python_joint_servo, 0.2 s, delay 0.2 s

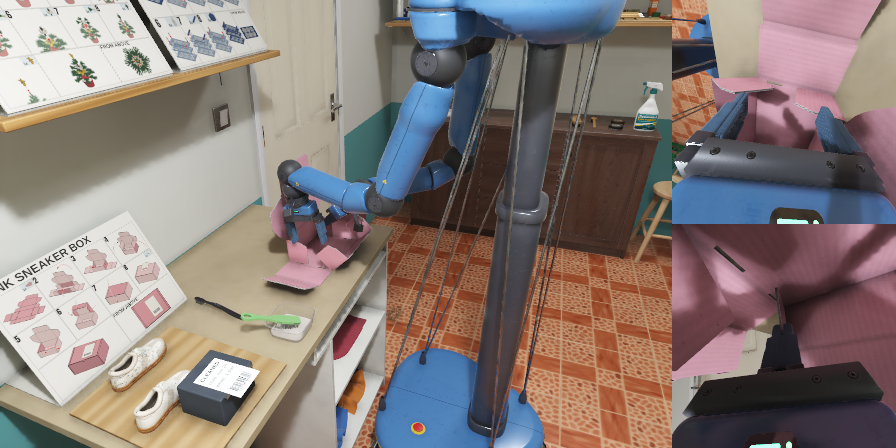R joints -36 -4 88 -43 -62 67, 497 -82 72, 68 -25 -69, 33 95 -2, 2. L joints -12 14 84 5 -107 -77, 472 111 103, -18 -5 -98, 98 -1 -18, 94. Torso joints 795. Base. Camera -153 1226 807, 38 -80 -46, -91 -41 -3
right.servo_j([-0.620, -0.063, 1.533, -0.743, -1.077, 1.174])
right.gripper.move(0.002)
left.servo_j([-0.211, 0.243, 1.464, 0.095, -1.876, -1.344])
left.gripper.move(0.094)
torso.move(0.795)
base.move(0.000, 0.000, 0.000)

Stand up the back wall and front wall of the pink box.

right.servo_j([-0.620, -0.061, 1.531, -0.744, -1.079, 1.174])
right.gripper.move(0.022)
left.servo_j([-0.211, 0.247, 1.450, 0.097, -1.877, -1.345])
